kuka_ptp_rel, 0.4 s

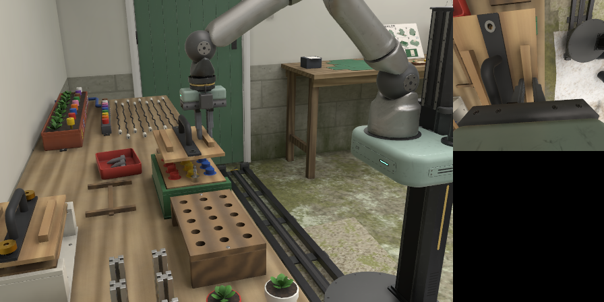R joints -5 38 -3 83 2 60 -88, 630 29 157, 0 -1 -100, -100 0 0, 15. Torso joints 502. Camera 849 1090 486, -24 -91 -33, -96 26 -3

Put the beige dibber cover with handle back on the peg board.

PTP_REL {A1 -0.05, A2 0.65, A3 0.15, A4 0.73, A5 -0.06, A6 -1.39, A7 0.18}
GRIP(0.0)
